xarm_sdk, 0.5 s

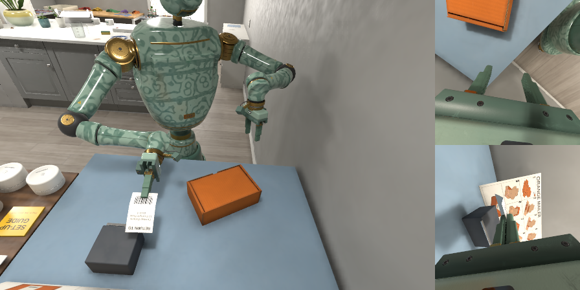R 537 -308 167, 86 -45 -23, 22 -8 97, 0. L 444 163 191, 12 0 -99, -99 5 -12, 60. Base. Camera 975 -329 690, -67 41 -63, 48 87 5
right.set_servo_cartesian([537.5, -307.9, 167.2, 103.4, 1.5, 62.5])
right.set_gripper_position(4)
left.set_servo_cartesian([443.8, 162.9, 190.8, -173.3, 0.3, -92.8])
left.set_gripper_position(460)
base.move(0.0, 0.0, 0.0)

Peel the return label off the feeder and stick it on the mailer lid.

right.set_servo_cartesian([544.9, -190.1, 191.0, 114.1, 3.1, 69.9])
right.set_gripper_position(40)
left.set_servo_cartesian([443.8, 162.5, 191.5, -173.2, 0.3, -92.9])
base.move(-0.1, 0.0, 0.0)
